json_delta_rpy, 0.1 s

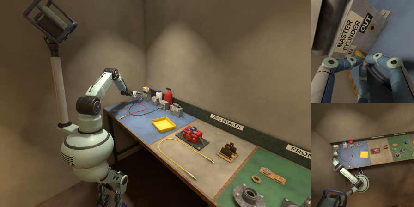R 753 87 890, 77 -34 -53, -48 23 -85, 11, tips 0 -9 141, 13 9 144, -12 9 144. Base. Camera -609 -787 1534, 82 41 -41, 45 -89 0

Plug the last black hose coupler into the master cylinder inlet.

{"arm": {"position": {"x": -1.7, "y": 1.1, "z": 3.0}, "grip": 0.07}}
